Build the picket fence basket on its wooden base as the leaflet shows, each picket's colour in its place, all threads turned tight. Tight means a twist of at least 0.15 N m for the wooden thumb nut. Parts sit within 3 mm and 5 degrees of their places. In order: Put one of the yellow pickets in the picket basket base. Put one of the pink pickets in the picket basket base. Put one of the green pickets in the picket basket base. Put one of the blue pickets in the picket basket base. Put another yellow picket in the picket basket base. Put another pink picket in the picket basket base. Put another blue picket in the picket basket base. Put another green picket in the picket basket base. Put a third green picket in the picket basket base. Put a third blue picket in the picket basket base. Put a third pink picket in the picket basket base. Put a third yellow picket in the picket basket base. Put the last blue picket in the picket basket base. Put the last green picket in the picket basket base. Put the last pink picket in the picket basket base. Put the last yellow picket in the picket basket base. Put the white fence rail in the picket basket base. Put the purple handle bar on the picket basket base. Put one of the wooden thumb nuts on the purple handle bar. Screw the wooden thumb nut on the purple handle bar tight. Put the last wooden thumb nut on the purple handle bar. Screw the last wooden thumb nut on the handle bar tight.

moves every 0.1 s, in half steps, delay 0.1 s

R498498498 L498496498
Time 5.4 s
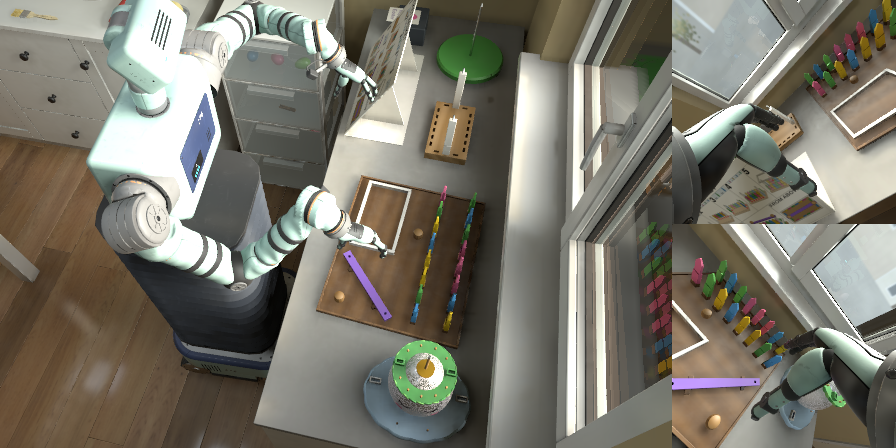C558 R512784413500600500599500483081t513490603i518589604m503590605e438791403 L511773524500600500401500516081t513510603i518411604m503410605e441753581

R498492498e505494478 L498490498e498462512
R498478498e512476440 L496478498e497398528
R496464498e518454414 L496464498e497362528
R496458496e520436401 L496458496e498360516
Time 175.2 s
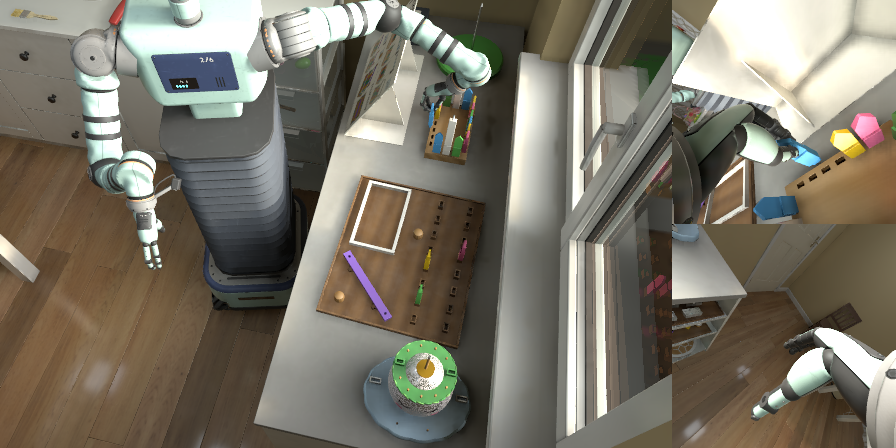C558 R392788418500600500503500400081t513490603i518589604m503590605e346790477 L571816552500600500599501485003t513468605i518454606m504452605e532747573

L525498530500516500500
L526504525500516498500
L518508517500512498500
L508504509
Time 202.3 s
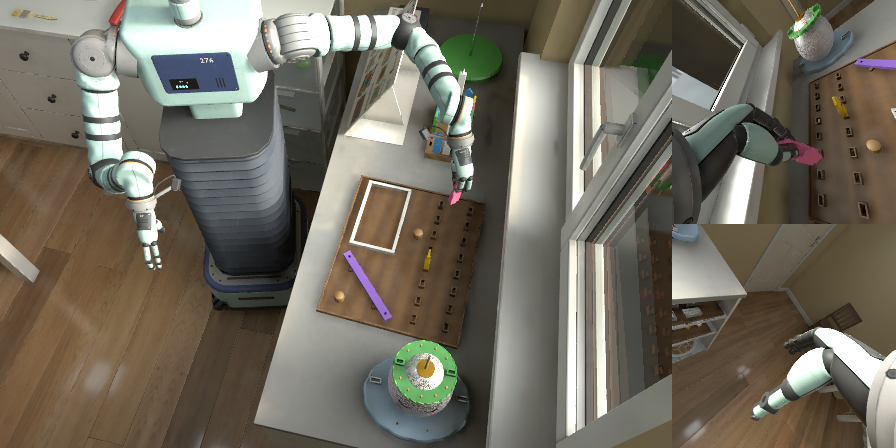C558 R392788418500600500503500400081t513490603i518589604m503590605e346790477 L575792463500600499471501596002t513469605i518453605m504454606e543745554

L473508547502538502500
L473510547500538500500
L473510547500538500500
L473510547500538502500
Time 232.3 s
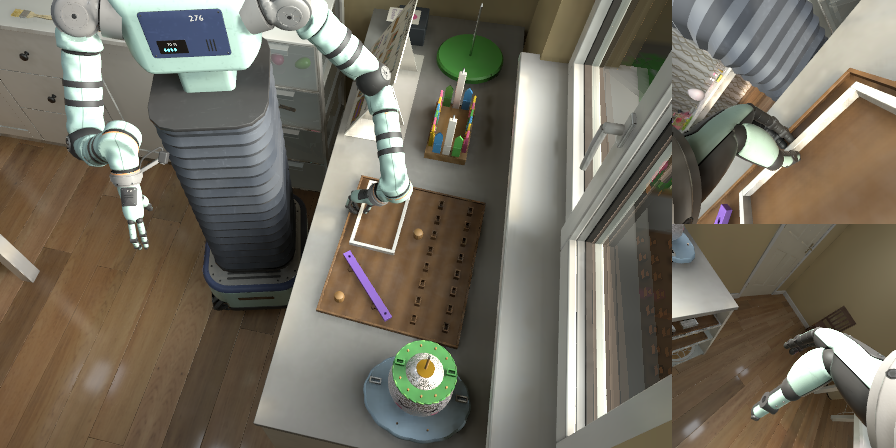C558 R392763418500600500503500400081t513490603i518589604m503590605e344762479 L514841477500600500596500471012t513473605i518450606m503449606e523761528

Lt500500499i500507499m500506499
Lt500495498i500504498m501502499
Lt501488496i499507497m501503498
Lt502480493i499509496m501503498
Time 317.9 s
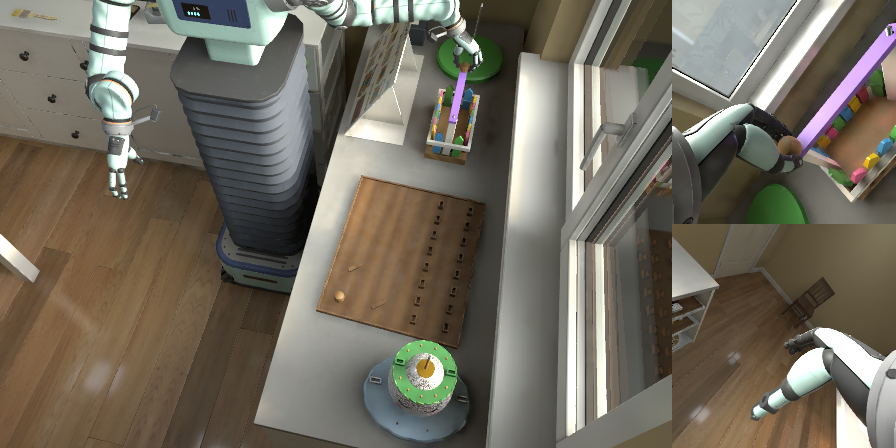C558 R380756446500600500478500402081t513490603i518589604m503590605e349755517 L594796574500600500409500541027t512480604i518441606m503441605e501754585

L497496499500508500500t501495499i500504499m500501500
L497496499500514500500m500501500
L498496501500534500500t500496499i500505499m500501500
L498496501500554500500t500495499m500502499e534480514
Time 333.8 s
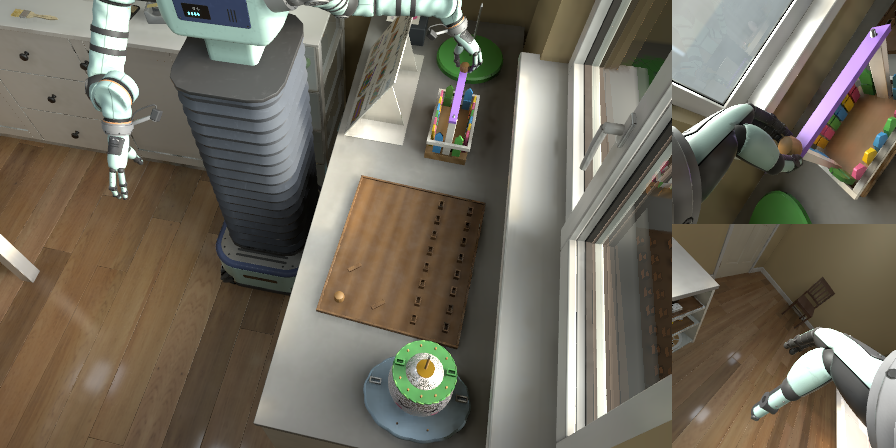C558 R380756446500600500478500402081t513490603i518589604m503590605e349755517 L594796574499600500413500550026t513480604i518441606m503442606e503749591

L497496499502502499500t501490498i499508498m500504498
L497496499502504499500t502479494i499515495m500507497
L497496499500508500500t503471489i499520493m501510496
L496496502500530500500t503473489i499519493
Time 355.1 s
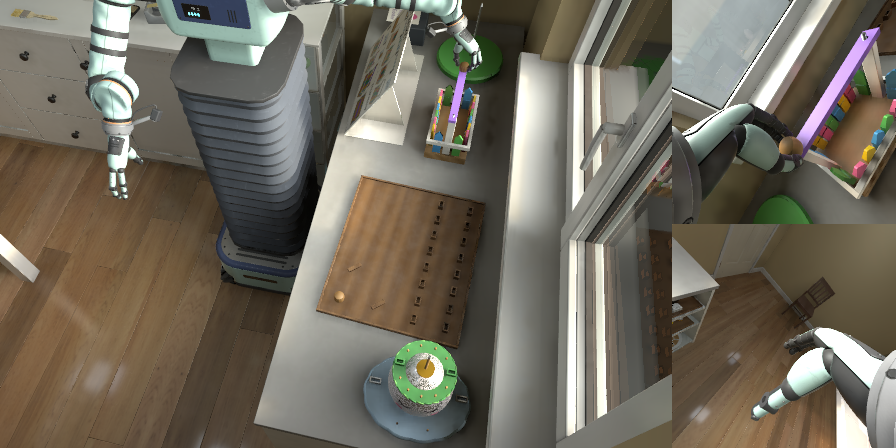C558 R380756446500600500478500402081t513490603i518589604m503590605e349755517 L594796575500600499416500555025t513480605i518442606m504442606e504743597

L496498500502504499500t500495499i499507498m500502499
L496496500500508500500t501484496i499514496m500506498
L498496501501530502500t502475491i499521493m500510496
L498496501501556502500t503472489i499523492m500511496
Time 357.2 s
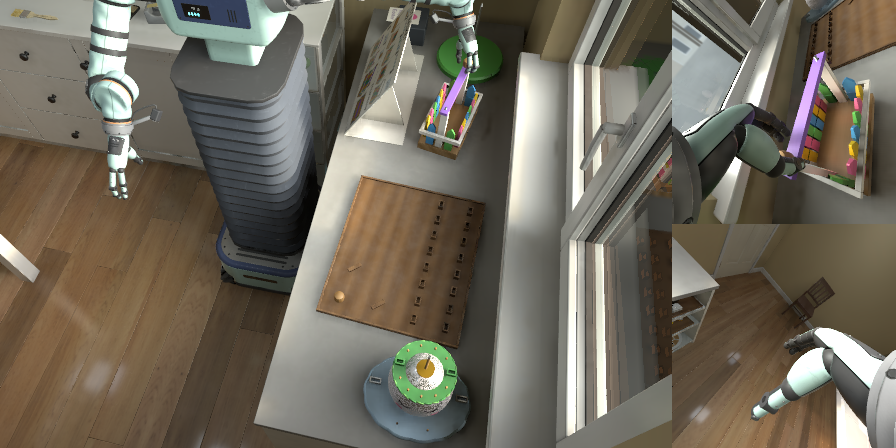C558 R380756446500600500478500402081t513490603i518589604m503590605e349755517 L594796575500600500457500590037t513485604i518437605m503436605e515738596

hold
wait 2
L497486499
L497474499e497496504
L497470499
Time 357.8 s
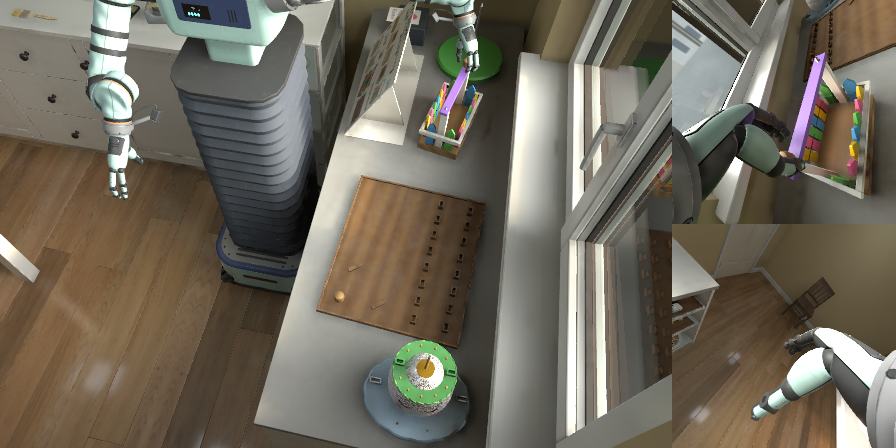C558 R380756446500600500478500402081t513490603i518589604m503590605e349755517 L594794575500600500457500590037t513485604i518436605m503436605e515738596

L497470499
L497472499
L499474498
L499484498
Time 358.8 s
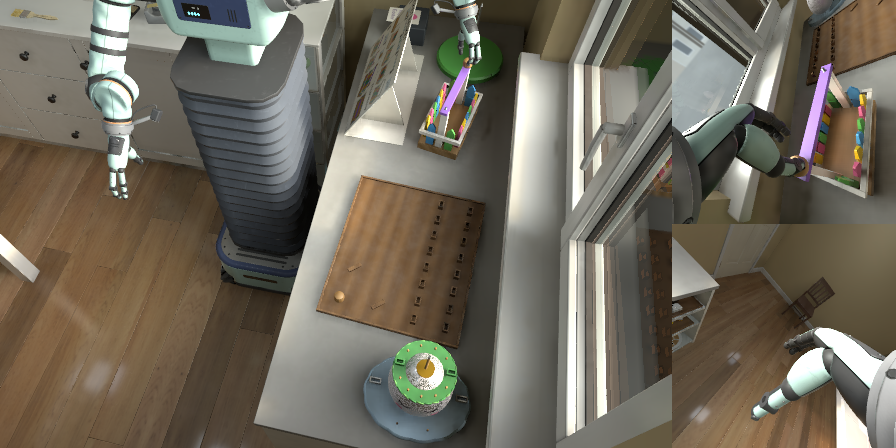C558 R380756446500600500478500402081t513490603i518589604m503590605e349755517 L594788575500600500457500590037t513486604i518436605m503436605e514735598

L511498517501500502500t500501500e515510486
L512500514e514506488
hold
hold
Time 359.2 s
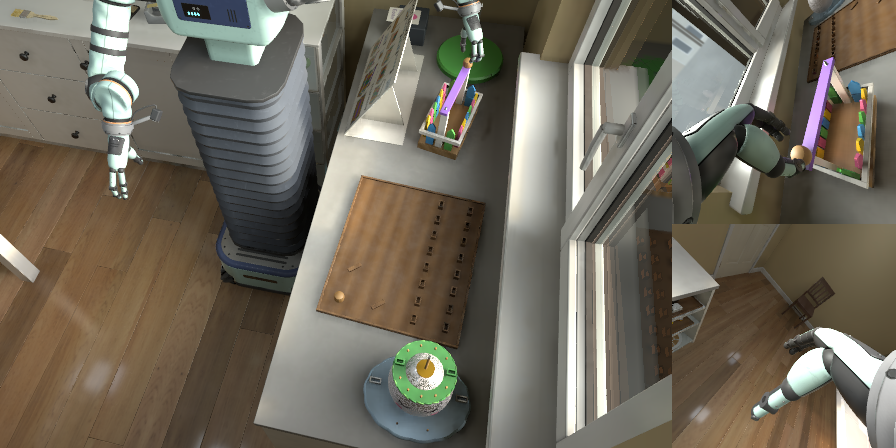C558 R380756446500600500478500402081t513490603i518589604m503590605e349755517 L596788578499600500457500590040t513486604i518435605m503434605e518736596

hold
L496502500
L498508501
L498512501
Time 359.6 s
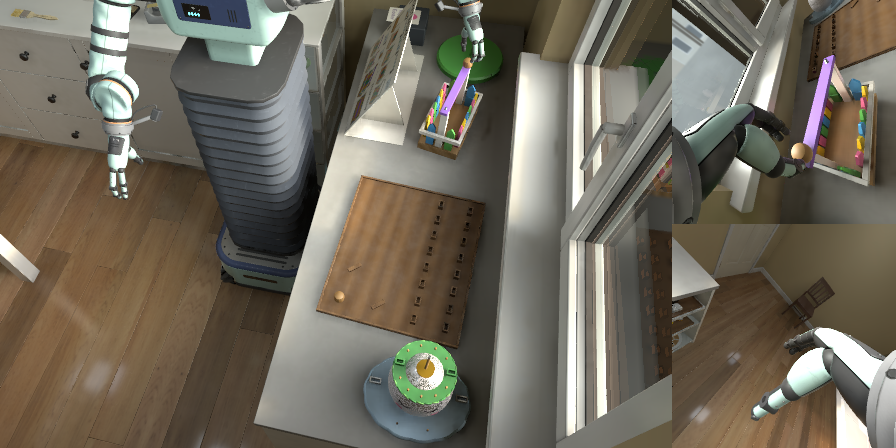C558 R380756446500600500478500402081t513490603i518589604m503590605e349755517 L597789579499600500457500590040t513487604i518435605m503434605e518736596

L497514499
L499514498
L499514498
L497512499
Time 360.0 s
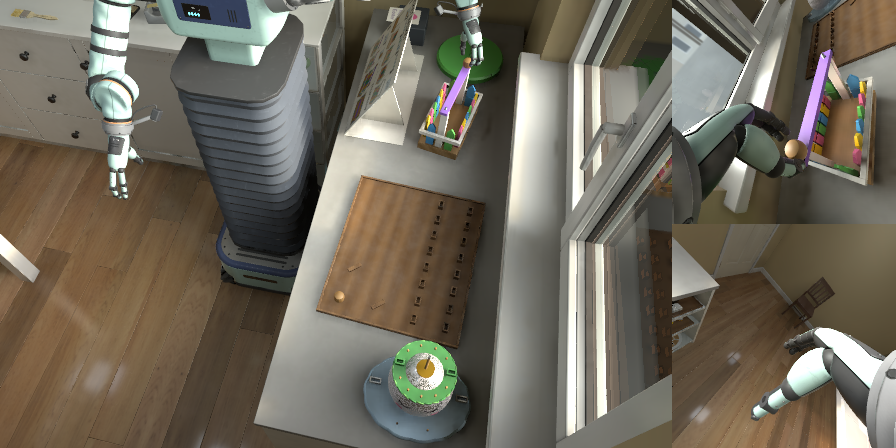C558 R380756446500600500478500402081t513490603i518589604m503590605e349755517 L597792579499600500457500590040t513487604i518435605m503434605e519738594

L497512499
L497506499
hold
hold
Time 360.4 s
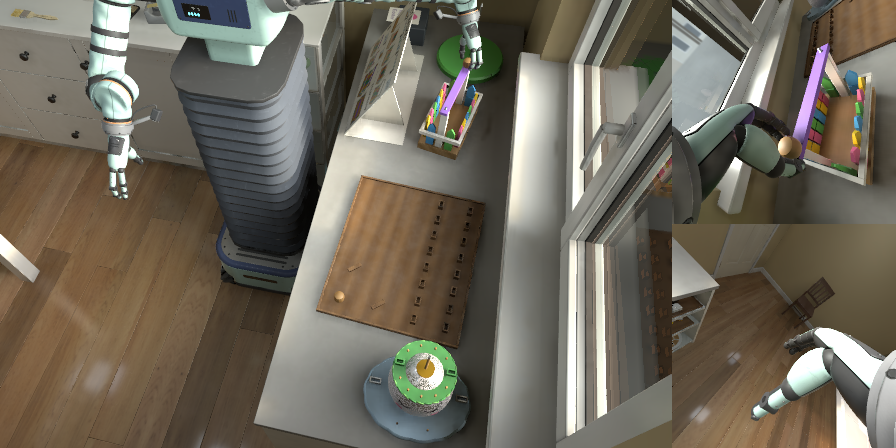C558 R380756446500600500478500402081t513490603i518589604m503590605e349755517 L597796579499600500457500590040t513487604i518435605m503434605e519739593

L497496499501500497500t500495500i500505500m500505500
hold
L497496499499502498500t500495500i500505500m500505500
Lt500496500i500505500m500505500
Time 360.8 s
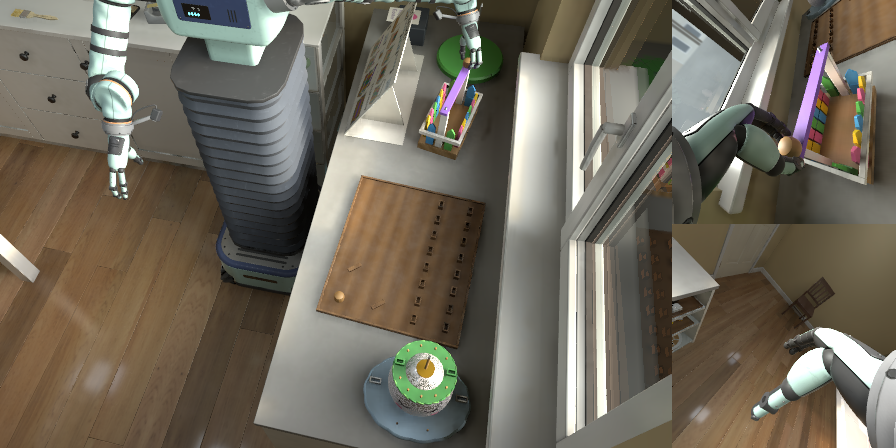C558 R380756446500600500478500402081t513490603i518589604m503590605e349755517 L597796579500600500457500590032t513483605i518439605m503439605e518739593

L499496498500502500500t500496500i500505500m500505500
Lt500496500i500503500m500505500
L497496499500502500500t500496500i500499500m500499500
L496496500500508500500t500495499i500504499m500502499
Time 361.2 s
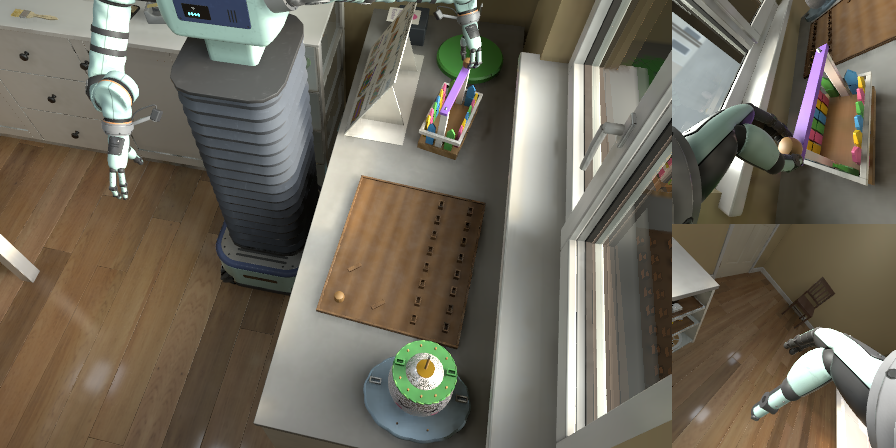C558 R380756446500600500478500402081t513490603i518589604m503590605e349755517 L597796579500600500458500591025t513480605i518442606m503442605e519739593

L498496501500530500500t501484496i500512497m500506498
L498496501500552500500t502475491i499519494m501510497
L497496499500560500500t502473489i499520493m501511496
L497496499500558500500t501473489i499520493m501512496
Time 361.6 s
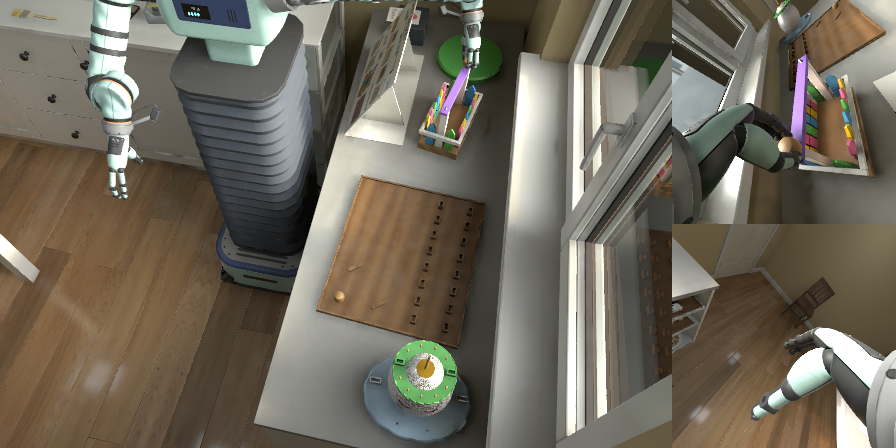C558 R380756446500600500478500402081t513490603i518589604m503590605e349755517 L597796579500600499485501599021t515476604i518444605m503443605e525737591

L499494498502536499500t499474489
L497494499503512501500
Lt495474489
hold
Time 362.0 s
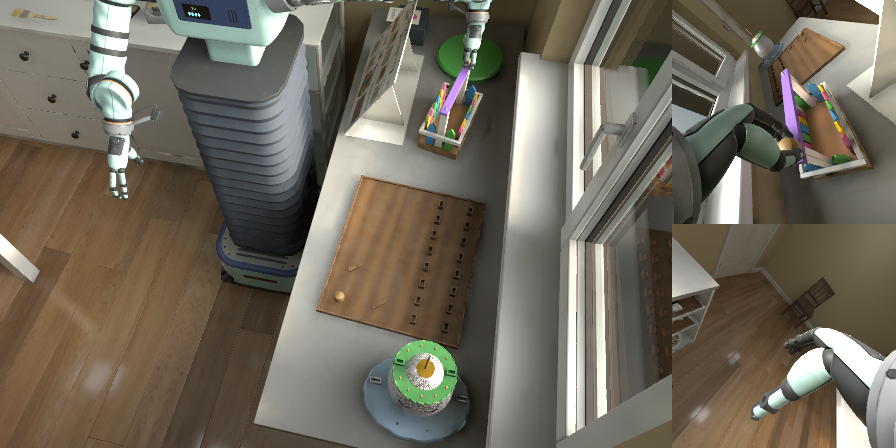C558 R380756446500600500478500402081t513490603i518589604m503590605e349755517 L597796579500600500507500600018t518475604i519445605m503444605e533734587

Lt497481493i499514495m501508497
Lt499493498i499504499m500503499
Lt502501500i500498500m500501500
Lt502501500i500497500m500499500
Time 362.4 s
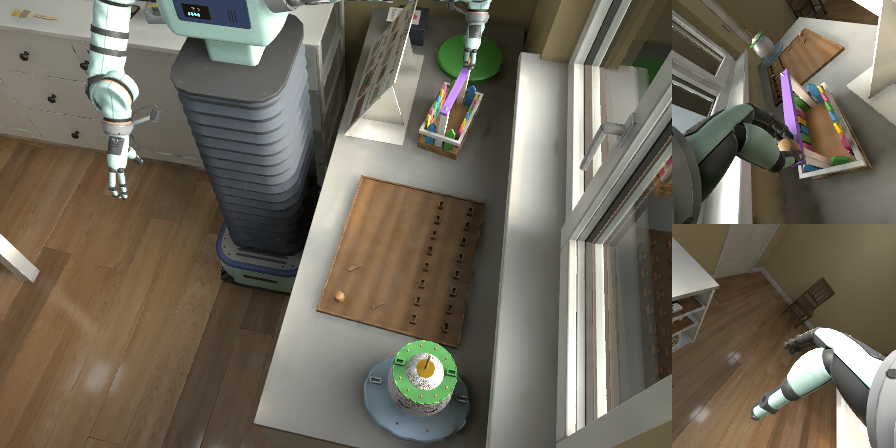C558 R380756446500600500478500402081t513490603i518589604m503590605e349755517 L597796579500600500507500600020t517476604i519446605m503442606e533734587

Lt501501500i500497500
Lt501502500i500497500m500498499
Lt499506500i500494500m500495499
Lt497507500i500494500m500493499
Lt496506500i499496500m501496500
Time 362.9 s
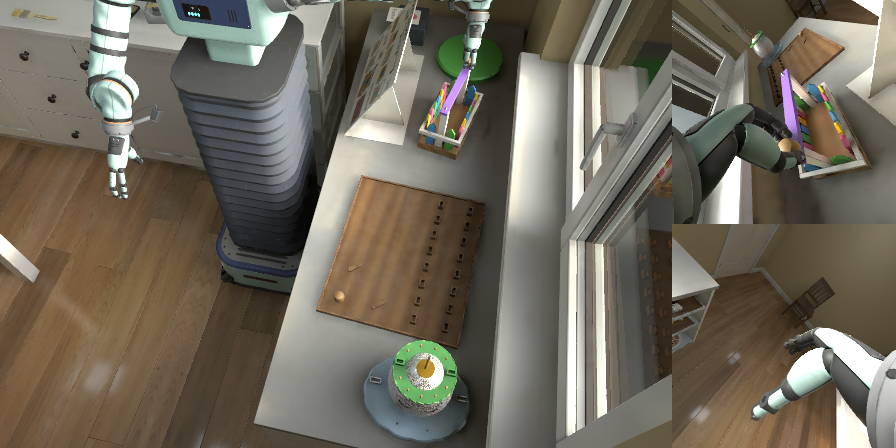C558 R380756446500600500478500402081t513490603i518589604m503590605e349755517 L597796579500600500507500600027t518479604i519441605m503440605e533733587

Lt496503500i499498500m501499500
hold
hold
Lt499500500
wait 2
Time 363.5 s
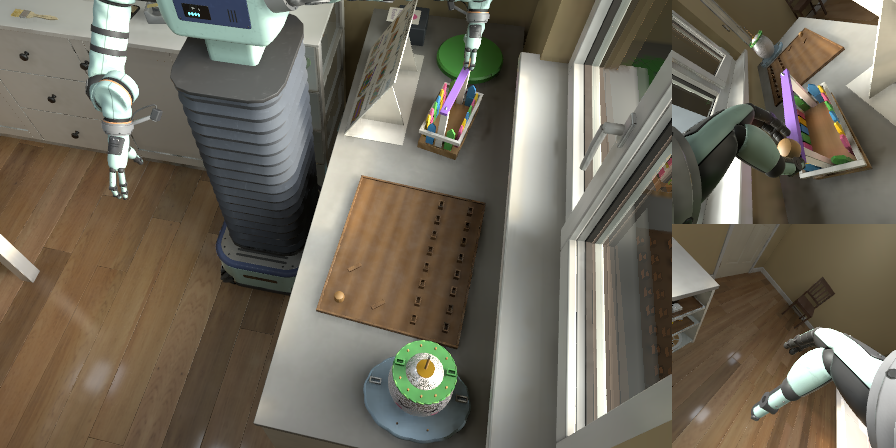C558 R380756446500600500478500402081t513490603i518589604m503590605e349755517 L597796579500600500507500600036t513485604i518437605m504436605e533733587

L502496499500498500500
L504496500500490500500
L502496499500468500500
L497496499499444498500
L496496500499422498500e418534532
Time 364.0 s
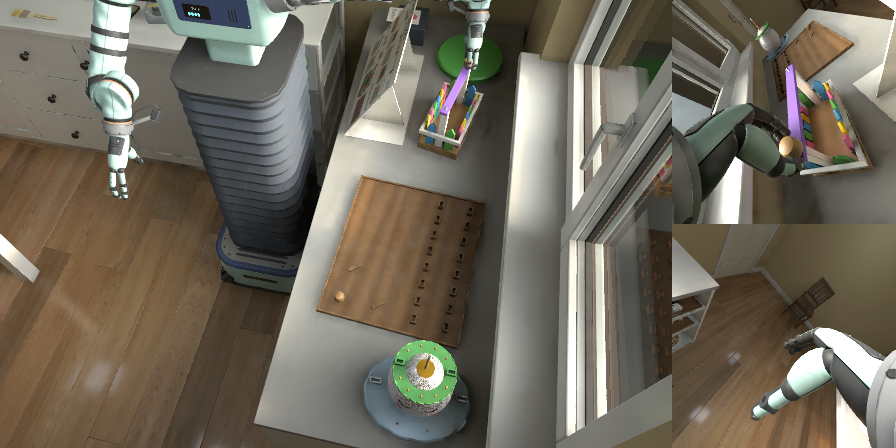C558 R380756446500600500478500402081t513490603i518589604m503590605e349755517 L598796579500600500495500600036t513485604i518437605m504436605e531734588

L496496500500406500500
L497496499500398500500
L498498496501400497500e423528512
L500496496500414496500
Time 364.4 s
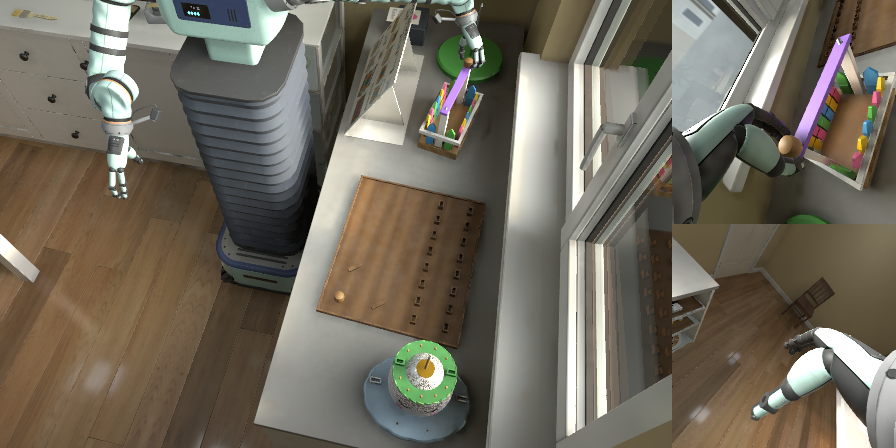C558 R380756447500600500478500402081t513490603i518589604m503590605e349755517 L597796579499600501434498575036t513485604i518437605m504436605e513740595

L500496496498432496500
L499496498499462498500
hold
hold
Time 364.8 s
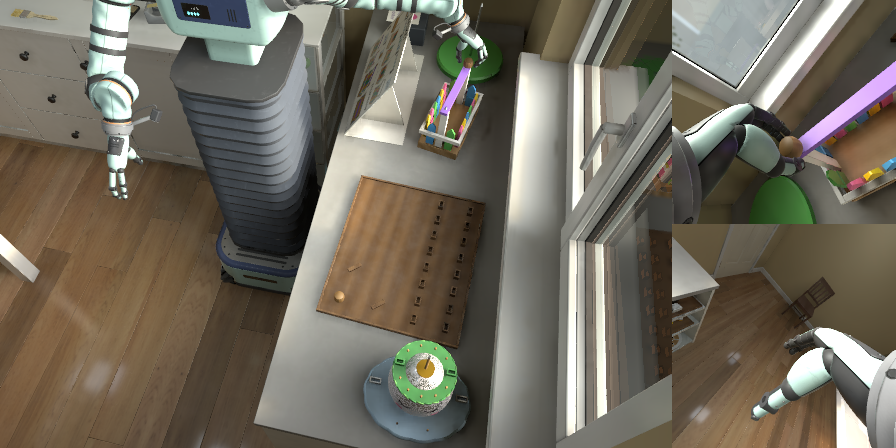C558 R380756446500600500478500402081t513490603i518589604m503590605e349755517 L598796579500600500406500534036t513485604i518437605m504436605e504745595

hold
L497498499t500495500i500504500m500504500
L496498497
L496496497500502500500i500504500m500504500
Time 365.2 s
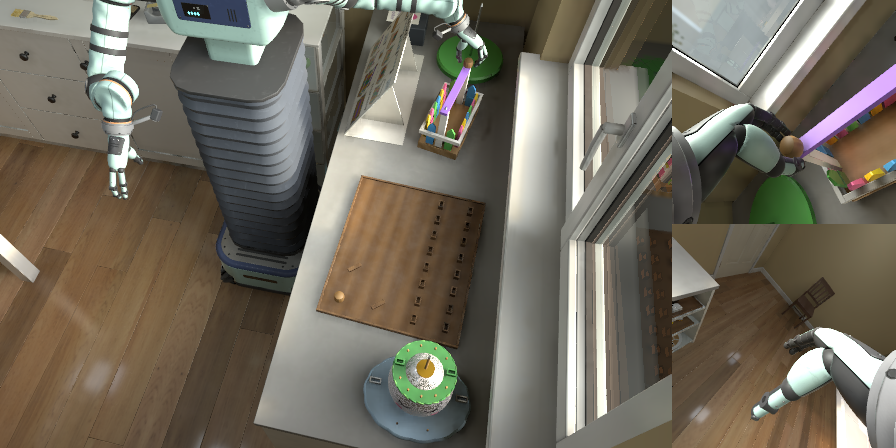C558 R380756446500600500478500402081t513490603i518589604m503590605e349755517 L598796579500600500406500533035t513484604i518437605m504437605e504745594

Lt500496500i500504500m500504500
L497496499500502500500i500504500m500504500
L497496499500502500500t499496500i500499500m500504500
L497496499500504500500t499500500i500501500m499500500
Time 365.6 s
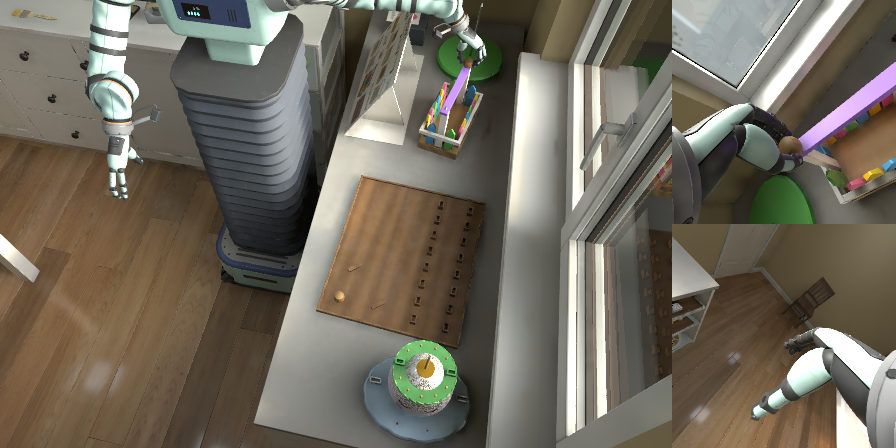C558 R380756446500600500478500402081t513490603i518589604m503590605e349755517 L597796579500600500406500535025t513479604i518441605m504441605e504745595

L497496499500508500500t501489497i500508498m500503499
L498496501500530500500t502479493i499515496m500506497
L498496501500556500500i499513496e527486504
L498496501500566500500i499514496m501507498
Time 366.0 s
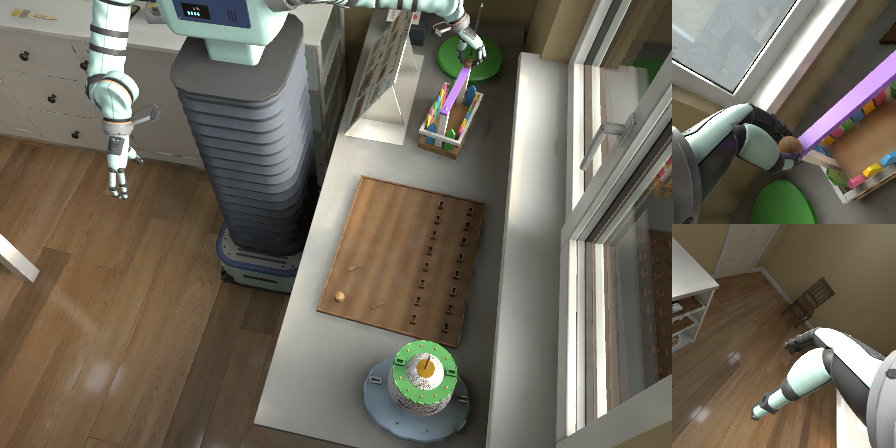C558 R380756446500600500478500402081t513490603i518589604m503590605e349755517 L597796579500600500411500545022t514477604i518442605m503442605e506743596

L498496501499564498500t499479492i500516495m501507498
L500494500499540498500t497477491i500517494m501509497
Lt495476490i500518494
hold
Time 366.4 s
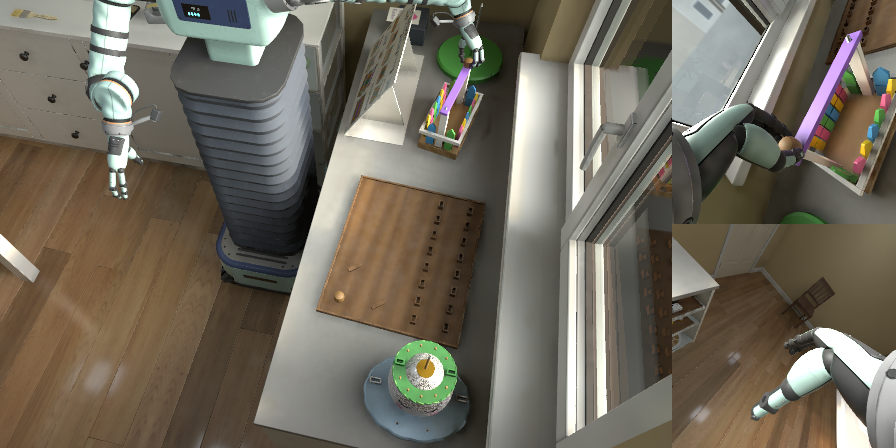C558 R380756446500600500478500402081t513490603i518589604m503590605e349755517 L597796579501600500437501578019t519475604i518443605m503443605e513740595

Li499515495m501509497
Lt497482494i499511497m501507498
L498496501t499494498i499503499m500503499
Lt501501500i500499500m500500499
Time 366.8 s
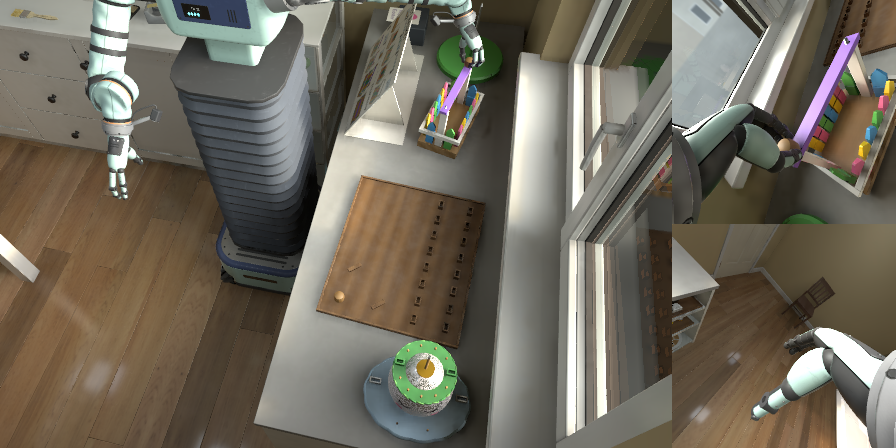C558 R380756446500600500478500402081t513490603i518589604m503590605e349755517 L597796579501600500438501578018t516475604i518446604m503442605e513740595

L498496501501500502500t501502500i500498500m500499500
Lt501502500i500498500m500499500
Lt500502500i500498500m500498500
Lt499506500i500495500m500495500
Lt498507500i500493500m500495500
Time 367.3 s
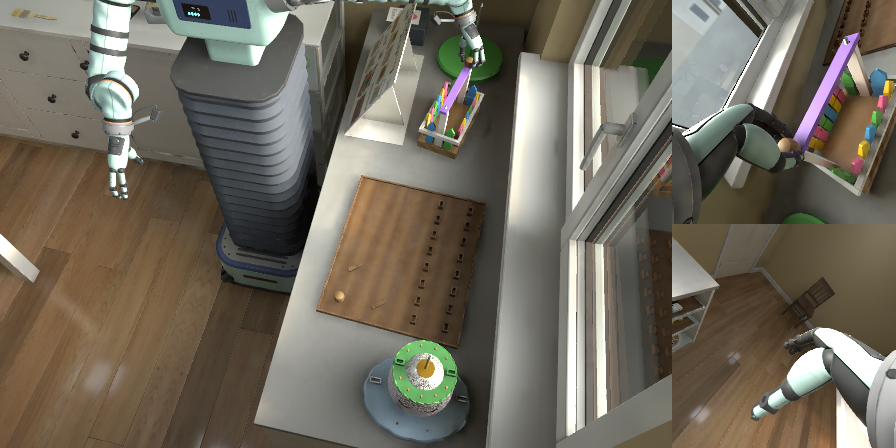C558 R380756446500600500478500402081t513490603i518589604m503590605e349755517 L597796579500600500438500578024t517478604i518442605m503440605e514740595

Lt497506500i499495500m500497500
Lt497503500m501500500
hold
Lm500501500
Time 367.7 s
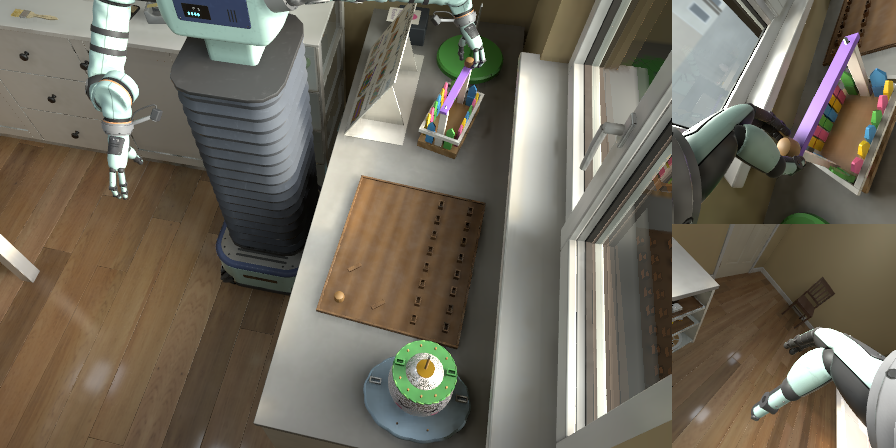C558 R380756446500600500478500402081t513490603i518589604m503590605e349755517 L597796579500600500438500578036t514484604i518436605m503436605e514740595

hold
Lt499501500
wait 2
L501496502t499496500i500504500m500505500
L504496503500502500500
hold
L500496500500502500500t500497500i500504500m500505500
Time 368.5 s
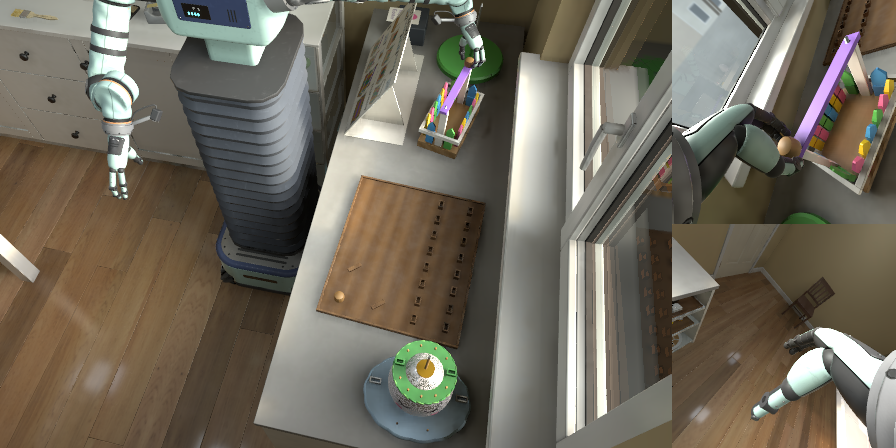C558 R380756446500600500478500402081t513490603i518589604m503590605e349755517 L598796579500600500438500579031t513482604i518439605m503440605e514740595

hold
L497496499502502499500t500497500i500501500m501500500
L497496499502504499500t500497501i500498501m500499500
L496498500500508500500t500497500i500503500m500503500
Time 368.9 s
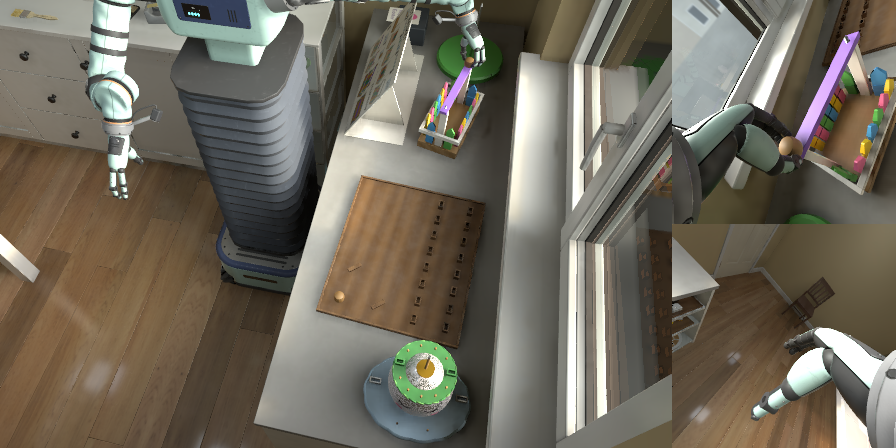C558 R380756446500600500478500402081t513490603i518589604m503590605e349755517 L598796579500600500439500579026t513480604i518441605m503442605e515740595

L497498499500530500500t501487497i500510498m500508498
L498498501500554500500t502478492i499517495m500511496
L498498501500566500500t502481494i499513496
L498496501500564500500t500484495i500512496m501508497
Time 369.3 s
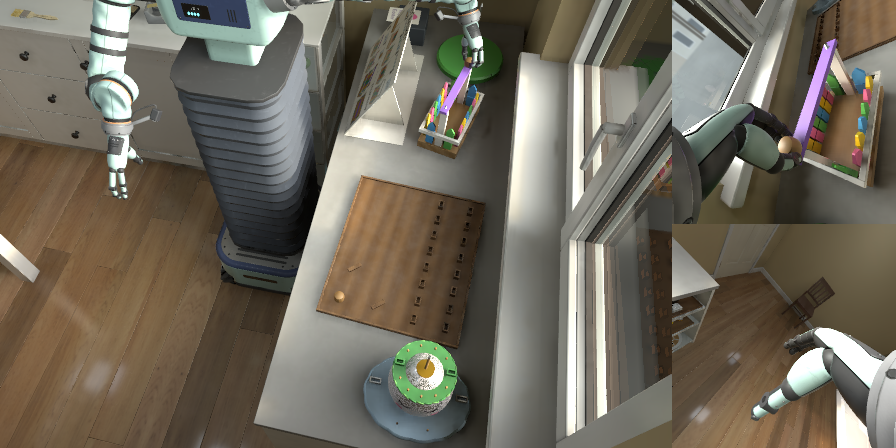C558 R380756446500600500478500402081t513490603i518589604m503590605e349755517 L598796579500600500459500591022t514477604i518443605m503443605e521738593

L497496499500538500500t497482493i500514495
L497494499500512500500t495479492i500516495m501508497
L496494500t495476491i499517495m501509497
Lt494476491
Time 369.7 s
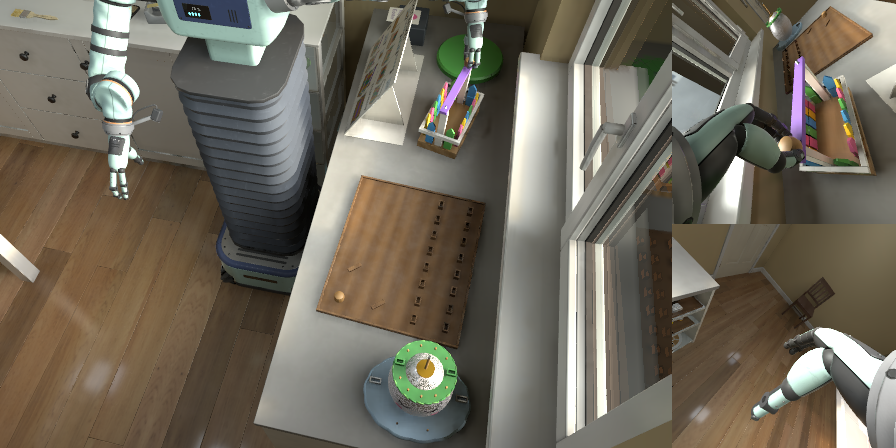C558 R380756446500600500478500402081t513490603i518589604m503590605e349755517 L598796579500600499488501599020t518476604i518443605m503445605e530735589

Lt497482494i500512496m501507497
Lt499494498i500504499m501503499
L500496500t501501500i500499500m500500499
Lt501501500i500498500m500499500
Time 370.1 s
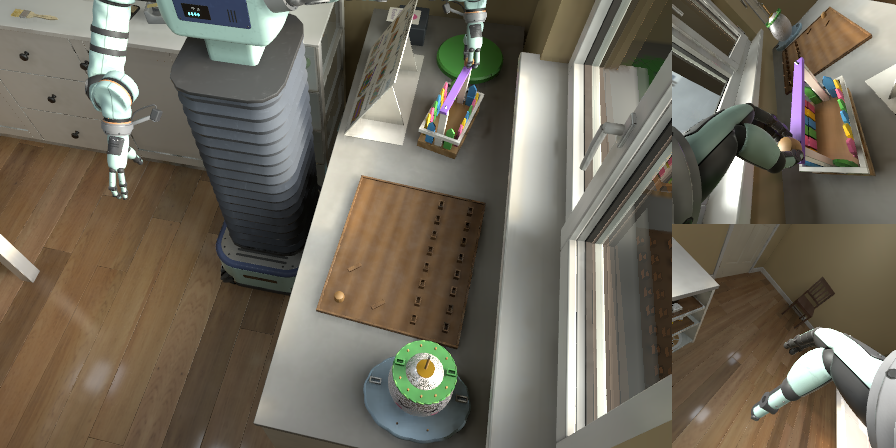C558 R380756446500600500478500402081t513490603i518589604m503590605e349755517 L598796579501600499488501599020t517476604i518444605m502444605e530735589

Lt500502500i500498500m500499500
Lt500502500i500498500m500498500
Lt499506500i500495500m500494500
Lt497506500i500495500
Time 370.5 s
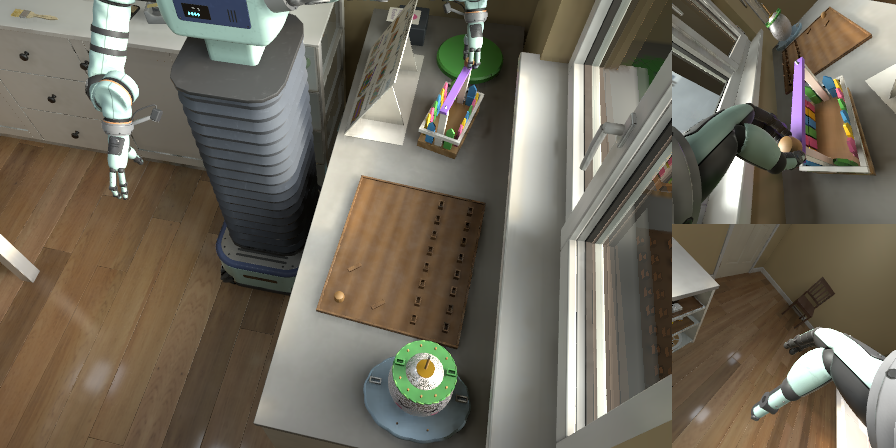C558 R380756446500600500478500402081t513490603i518589604m503590605e349755517 L598796580500600499488501599026t519479604i518440605m502441605e530734589

Lt496504500i500497500m501496500
Lt496502500
Lt497501500
hold
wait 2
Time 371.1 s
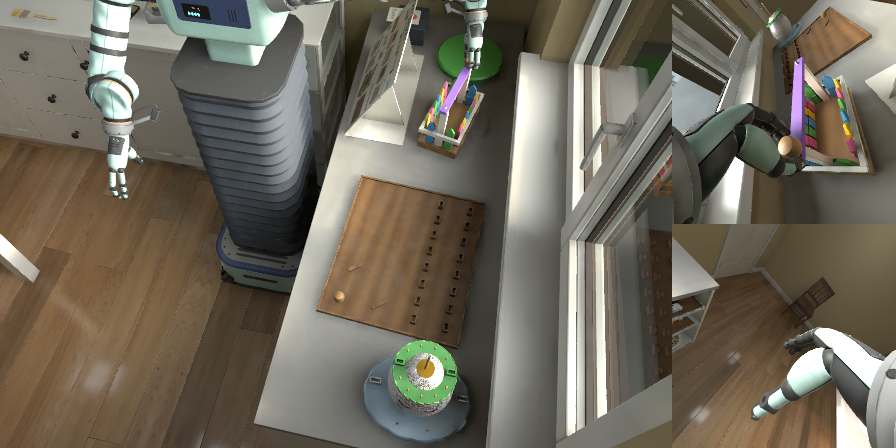C558 R380756446500600500478500402081t513490603i518589604m503590605e349755517 L598796580500600499488501599036t514484604i518436605m503436605e530734589

L497478499t499501500i500499500m500499500
L496462496
L489460483
L483464466500500500500
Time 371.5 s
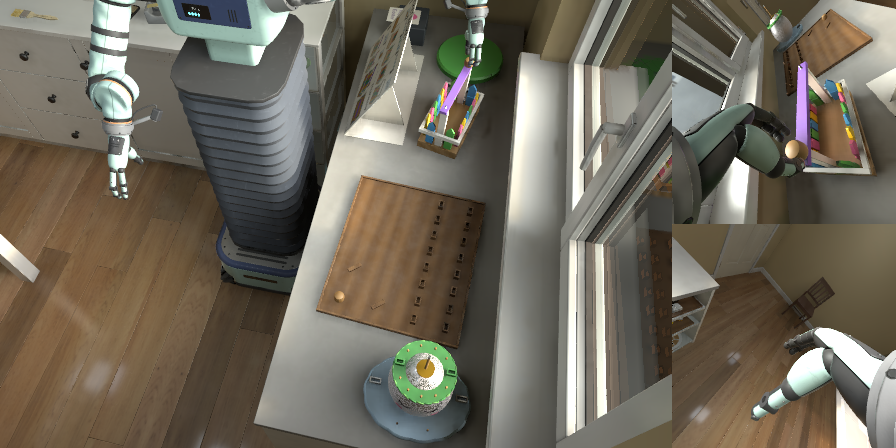C558 R380756446500600500478500402081t513490603i518589604m503590605e349755517 L598791579501600500488500599037t513485604i518436605m503436605e529733591

L473474442
L464482419e464520509
L460486406e465524502
L457488401e470522499
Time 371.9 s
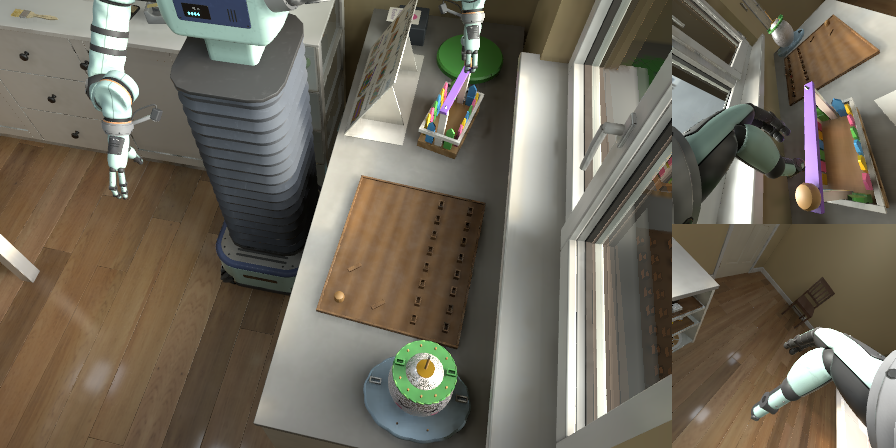C558 R380756446500600500478500402081t513490603i518589604m503590605e349755517 L592787565501600501488500599038t513485604i518436605m503435605e521735595

L456490399e478522496
L454490400498502501500e485522492
L454492400e489522487
L454494400e494524483
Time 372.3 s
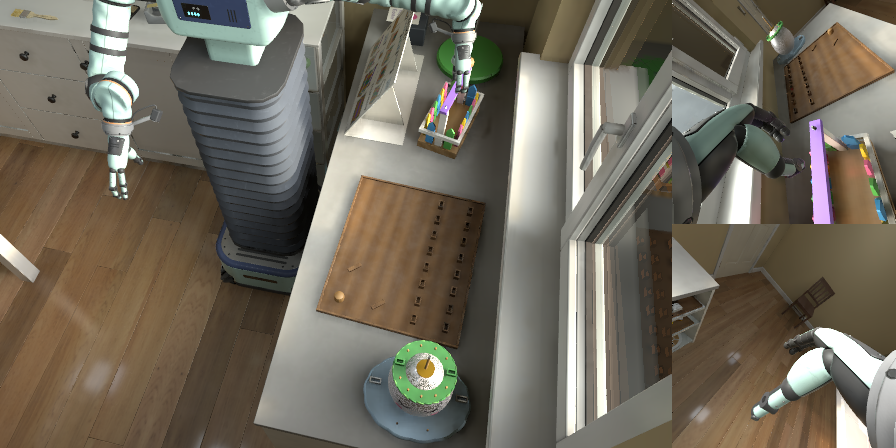C558 R380756446500600500478500402081t513490603i518589604m503590605e349755517 L582785543501600501489499599038t513485604i518436605m503435605e516740594

L454496402e496524479
L451496402e502524477
L449496402e504526473
L446496406e504530467
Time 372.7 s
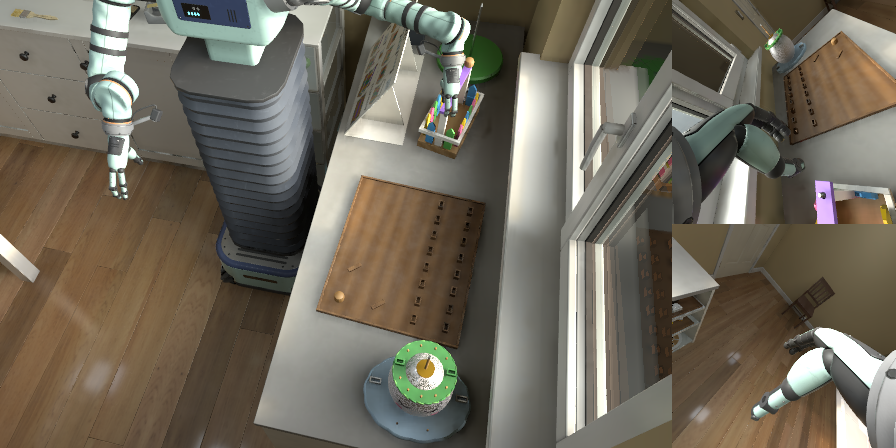C558 R380756446500600500478500402081t513490603i518589604m503590605e349755517 L572785521500600500489500599038t513485604i518436605m503435605e515745590

L445496409e504530464
L443496408e504530460
L440498411e504532455
L437496413e500532451
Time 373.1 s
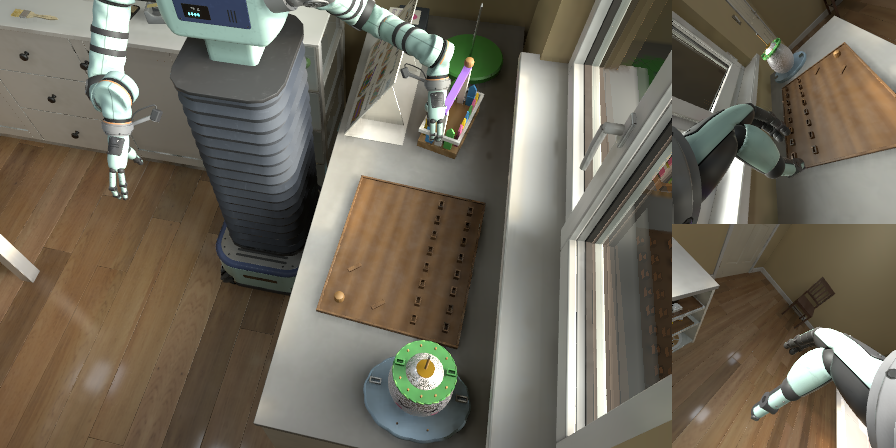C558 R380756446500600500478500402081t513490603i518589604m503590605e349755517 L560785500500600500489500599038t513485604i518436605m503435605e516752582

L431496416e496532448
L428496419e493532445
L424496424e489534443
L421492428e484534441
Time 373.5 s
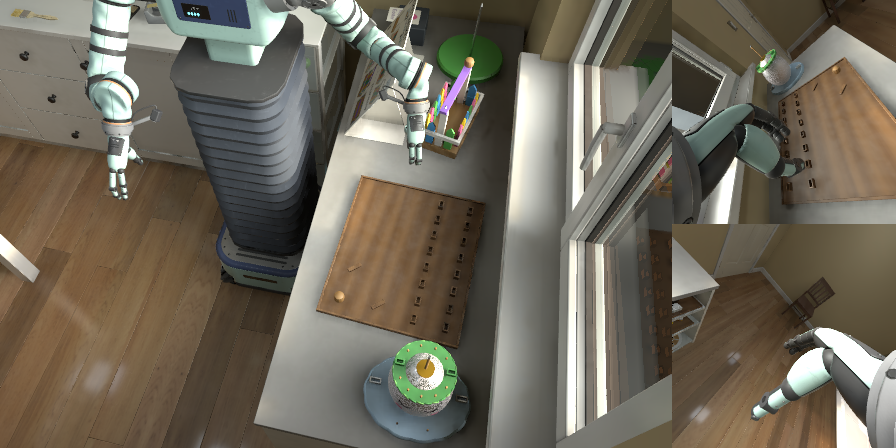C558 R380756446500600500478500402081t513490603i518589604m503590605e349755517 L545785481500600500489500599038t513485604i518436605m503435605e516759570

L417492432e479532439
L414490436e489520447
L413490443e497512454
L419490453
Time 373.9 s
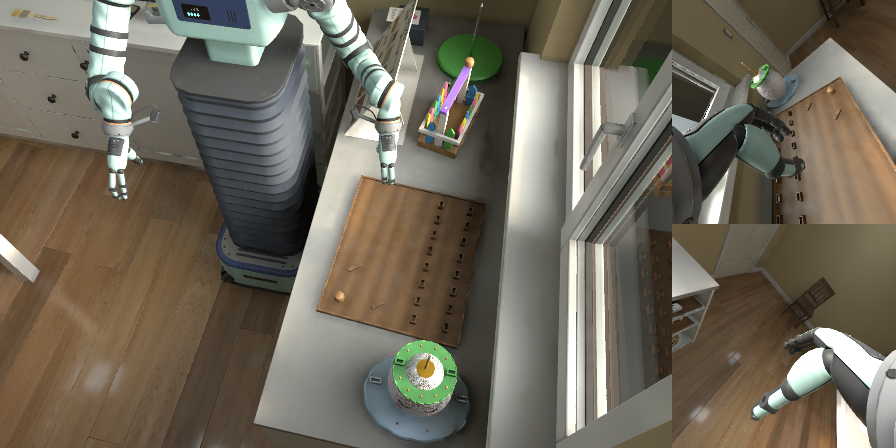C558 R380756446500600500478500402081t513490603i518589604m503590605e349755517 L526784466501600500489500599038t513485604i518436605m503435605e513765557

L437494469
L457498481e495506480
L478498491e508500494
Le505500497
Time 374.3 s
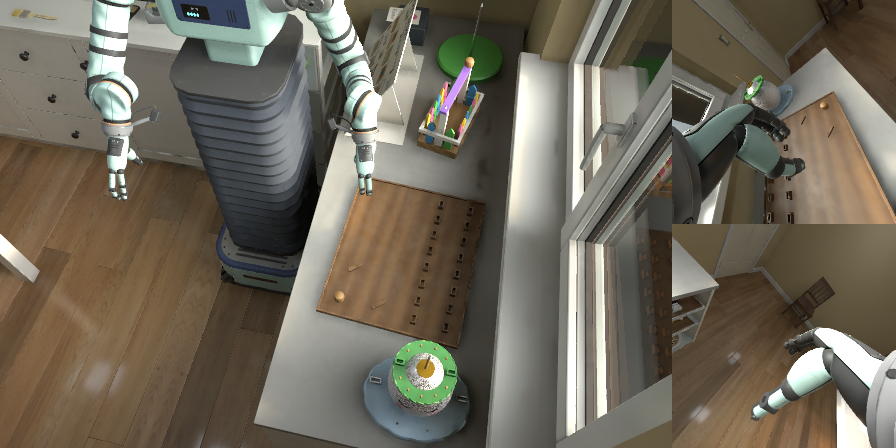C558 R380756446500600500478500402081t513490603i518589604m503590605e349755517 L514783459501600500489500599038t513485604i518436605m503435605e510768550

hold
L499498503500502500500
hold
L499496503 B501500501
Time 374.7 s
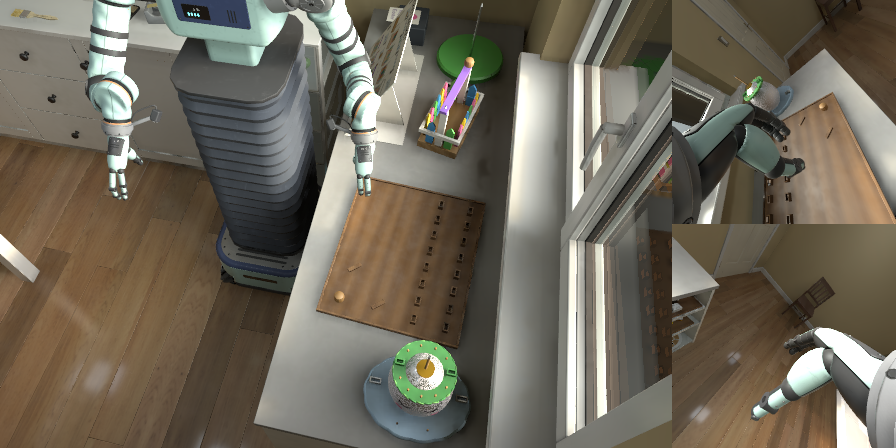C558 R380756446500600500478500402081t513490603i518589604m503590605e349755517 L514783459501600500490500599038t513485604i518436605m503435605e511768550

B505496510
B513490527
B521484544
B527480554
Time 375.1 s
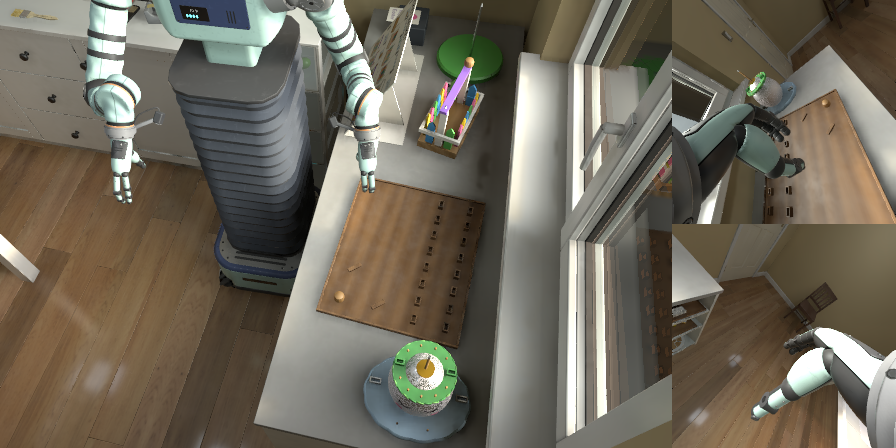C558 R384755441499600500483500401081t513490603i518589604m503590605e348755512 L517783462500600500484500599038t513485604i518436605m503435605e508768551

B529479558
B527480555
B522484546
B515490530
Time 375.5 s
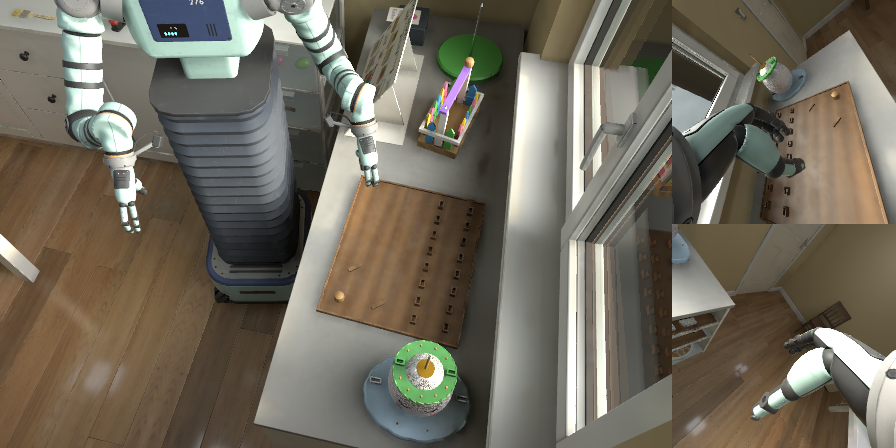C558 R389757422500600501500501400081t513490603i518589604m503590605e345755488 L517783466501600501468500595038t513485604i518436605m503435605e496768554

B506496513
hold
hold
hold
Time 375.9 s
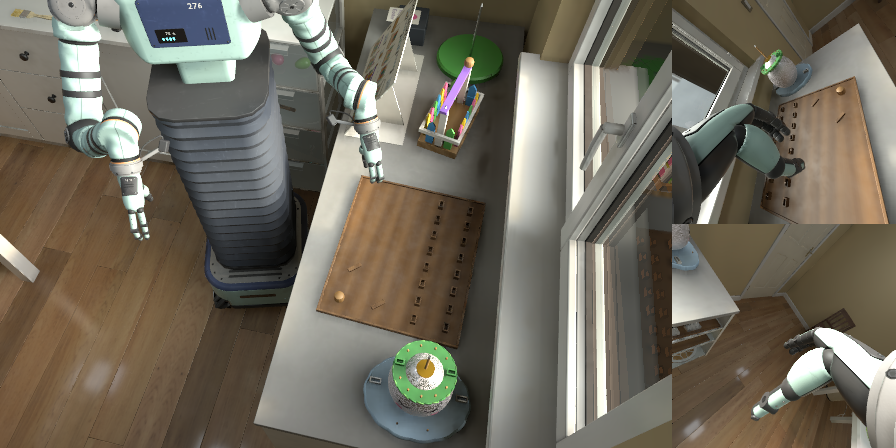C558 R394756420500600500504500400081t513490603i518589604m503590605e346756481 L519783468500600500464500593038t513485604i518436605m503435605e492768555

hold
hold
hold
hold
